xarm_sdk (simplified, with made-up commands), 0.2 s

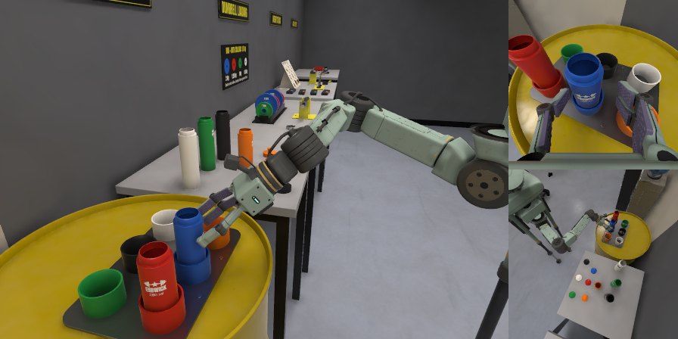R 704 407 106, 61 51 -61, 64 -77 0, 78. Base. Camera 342 811 452, 48 -79 -39, -85 -52 0
arm.set_servo_cartesian([704.1, 406.9, 106.0, -179.9, -52.3, 39.8])
arm.set_gripper_position(554)
base.move(0.0, 0.0, 0.0)

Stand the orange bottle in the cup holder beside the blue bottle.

arm.set_servo_cartesian([701.0, 354.0, 114.9, -180.4, -51.9, 35.2])
base.move(0.2, -0.1, 0.0)
